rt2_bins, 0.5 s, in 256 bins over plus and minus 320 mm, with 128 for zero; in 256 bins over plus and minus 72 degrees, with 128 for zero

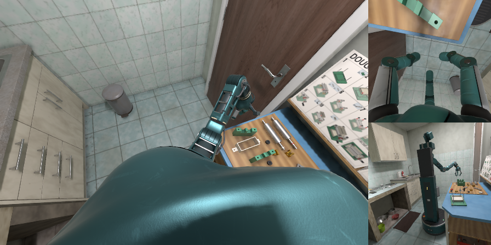R 376 -427 140, 0 -1 -100, 32 95 -1, 48, tips 0 -32 153, 28 16 152, -28 16 152. Base. Camera 91 -22 781, 45 -16 -88, -34 -94 0

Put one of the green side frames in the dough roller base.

0 113 117 125 128 127 98 173 128 128 128 128 128 128 128 128 128 128 128 128
